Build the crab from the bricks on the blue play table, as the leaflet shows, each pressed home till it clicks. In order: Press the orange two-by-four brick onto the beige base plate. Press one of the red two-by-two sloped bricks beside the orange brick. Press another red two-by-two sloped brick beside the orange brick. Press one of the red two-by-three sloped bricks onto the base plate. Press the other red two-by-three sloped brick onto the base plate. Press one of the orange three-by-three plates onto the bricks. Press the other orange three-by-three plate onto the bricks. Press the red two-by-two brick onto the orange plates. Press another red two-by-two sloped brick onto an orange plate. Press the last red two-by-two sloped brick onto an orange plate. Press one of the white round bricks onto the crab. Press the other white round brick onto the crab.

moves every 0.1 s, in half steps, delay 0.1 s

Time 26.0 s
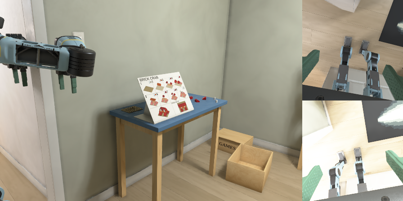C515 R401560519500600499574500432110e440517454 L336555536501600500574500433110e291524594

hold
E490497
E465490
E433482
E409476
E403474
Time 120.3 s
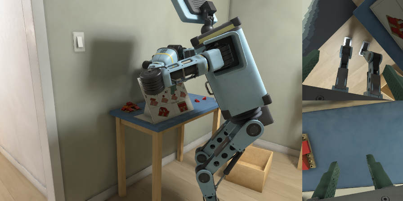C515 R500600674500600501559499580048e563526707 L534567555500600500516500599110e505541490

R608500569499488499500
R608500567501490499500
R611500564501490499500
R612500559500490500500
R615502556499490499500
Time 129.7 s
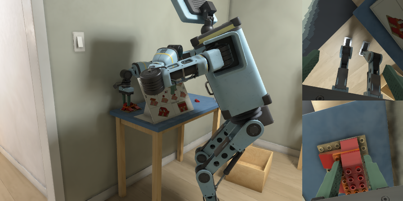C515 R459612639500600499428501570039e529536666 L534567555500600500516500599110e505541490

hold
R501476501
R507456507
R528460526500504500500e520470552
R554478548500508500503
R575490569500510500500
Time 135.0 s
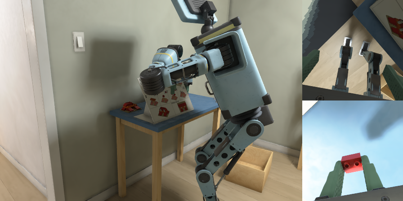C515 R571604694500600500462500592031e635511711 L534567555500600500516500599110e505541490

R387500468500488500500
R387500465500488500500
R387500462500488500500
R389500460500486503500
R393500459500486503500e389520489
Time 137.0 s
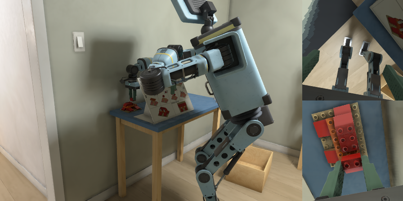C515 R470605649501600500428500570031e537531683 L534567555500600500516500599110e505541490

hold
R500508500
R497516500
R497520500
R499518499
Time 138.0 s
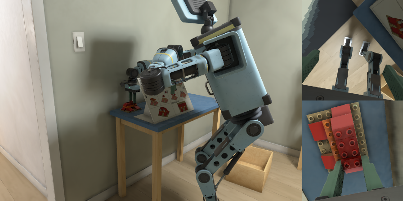C515 R470611649500600500428501570031e536534681 L534567555500600500516500599110e505542490

R500522500
R500522500
R501518501500500497500
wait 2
R500510500500500500500
R500504500
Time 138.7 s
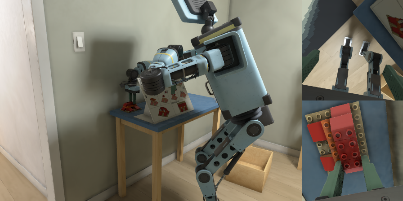C515 R469612649500600500428500570031e536535681 L534567555500600500516500599110e505542490

R500502500
R500500500500500500510
R500500500500500500508
hold
hold
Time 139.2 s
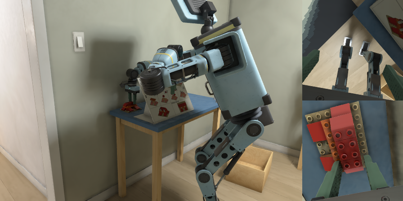C515 R469612649500600500428500570040e536535681 L534567555500600500516500599110e505542490

hold
hold
R501476501
R509456505e503472517
R532460519
R560478535500500500497
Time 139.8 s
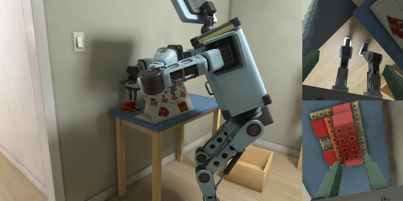C515 R471606650500600500428500570039e537532683 L534567555500600500516500599110e505541490

R588492553
R605496561
R615500562
R615502559499500499496e601484568
R615504559e602480558
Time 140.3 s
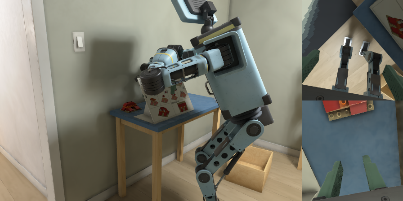C515 R497604665499600500428500570032e557529703 L534567555500600500516500599110e505541490

R618502559
R617502556501508499500
R617500556501518499500
R616500555499530499500
R617502554499540499500
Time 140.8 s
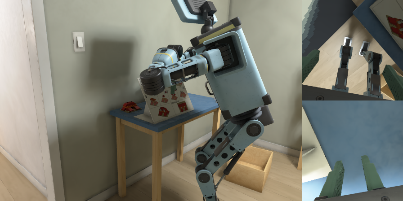C515 R529604680500600500435500576032e589524716 L534567555500600500516500599110e505541490

R619502552500544500500
R619502549500546500500
R620500548500546497500
R620500545500546497500e624464466
R620500545500546500500e622464453
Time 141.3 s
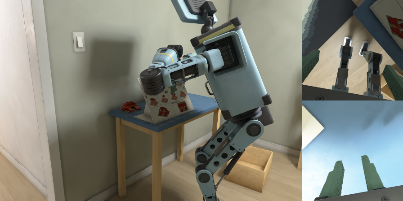C515 R562604694500600500473500596032e624515715 L534567555500600500516500599110e505542490

R621502544500544500500e615462443
R624502543499546499500e606460435
R624500541500546500500e593462428
R623500539500544500500e582462426
R623500539500544500500e569466427
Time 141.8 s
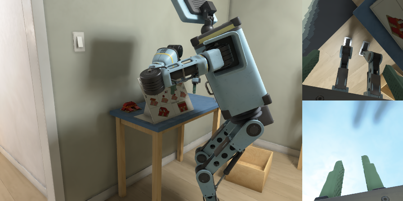C515 R596604706500600500516500599032e655504699 L534567555500600500516500599110e505541490

R625502536499546499500e552462434
R625508534499546499500e519444457
R621524532500544500500e487438490
R617538531501544499500e468454516
R588542523501534499500e467482529
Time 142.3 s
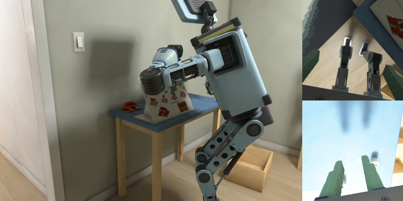C515 R630608715499600499557501582032e664491685 L534567555500600500516500599110e505541490

R560536515501522499500e481502523
R528520508500510500500e493508510
R507506501
hold
hold
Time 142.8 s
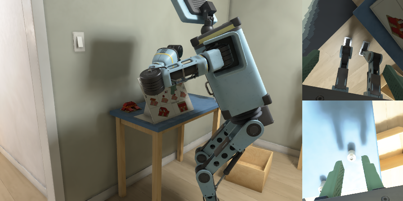C515 R641614718500600500568500573032e660490689 L534567555500600500516500599110e505542490

R499510501
R496522502
R496526502
R499522501
R500514500
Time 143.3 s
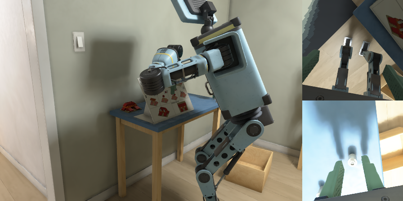C515 R641618718500600500568500574032e659492692 L534567555500600500516500599110e505542490

R500510500
hold
hold
R500500500500500500469
hold
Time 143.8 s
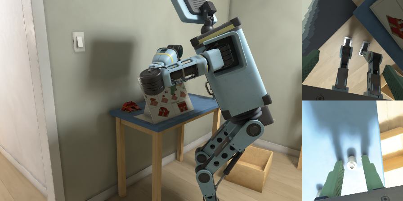C515 R641620718500600500568500574031e658494693 L534567555500600500516500599110e505542490

hold
hold
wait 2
R494486497
R483472495500498500500
R452472487500496500500e485476505
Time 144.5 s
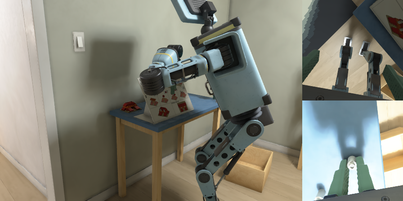C515 R640619718500600500568500574015e658493693 L534567555500600500516500599110e505542490

R416480478500496500500e472486521
R388494473e467508532
R376504474e468530536
R371508474e466546539
R372506472500502500500e460554542
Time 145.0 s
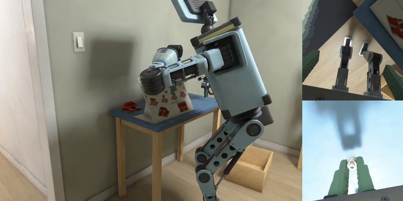C515 R616615713500600500566500575015e651493699 L534567555500600500516500599110e505541490

R373506471500504500500
R372504469
R375502466499504501500
R375500464499504501500
R374498461500504500500
